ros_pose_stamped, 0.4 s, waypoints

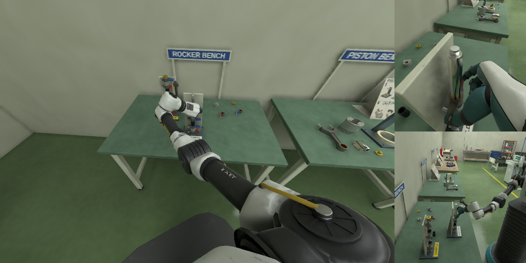R 671 -313 208, 49 -28 -82, -48 -88 1, 53, tips 16 0 125, 15 91 126, 6 45 62, -10 43 56, -22 42 50. Base. Head -26 44. Camera 87 -39 702, 62 -32 -72, -44 -90 2
pose: {position: {x: 0.6709, y: -0.3134, z: 0.2080}, orientation: {x: 0.925, y: -0.236, z: 0.285, w: 0.081}}
gripper: {position: 0.0526}
thumb: {thumb_x: 0.0160, thumb_y: 0.0004, thumb_z: 0.1246}
index: {index_x: 0.0149, index_y: 0.0906, index_z: 0.1257}
middle: {middle_x: 0.0065, middle_y: 0.0454, middle_z: 0.0623}
ring: {ring_x: -0.0105, ring_y: 0.0426, ring_z: 0.0558}
little: {little_x: -0.0220, little_y: 0.0419, little_z: 0.0505}
base: {forward: 0.0000, left: 0.0000, turn_left: 0.000}
head: {pan: -0.459, tilt: 0.762}

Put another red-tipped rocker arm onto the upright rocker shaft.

pose: {position: {x: 0.6702, y: -0.3132, z: 0.1992}, orientation: {x: 0.925, y: -0.236, z: 0.285, w: 0.081}}
gripper: {position: 0.0396}
thumb: {thumb_x: 0.0158, thumb_y: -0.0007, thumb_z: 0.1245}
index: {index_x: 0.0151, index_y: 0.0917, index_z: 0.1257}
ring: {ring_x: -0.0103, ring_y: 0.0425, ring_z: 0.0560}
little: {little_x: -0.0216, little_y: 0.0419, little_z: 0.0504}
head: {pan: -0.457, tilt: 0.762}
